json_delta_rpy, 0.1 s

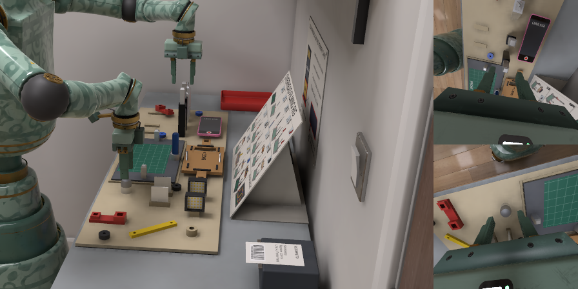R 391 -181 74, 0 0 -100, 0 100 0, 50. L 494 219 197, 0 0 -100, 100 0 0, 44. Base. Camera 655 -1549 741, -3 92 -39, 100 5 4

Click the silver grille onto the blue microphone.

{"right": {"position": {"x": 0.2, "y": 0.8, "z": -4.7}}}
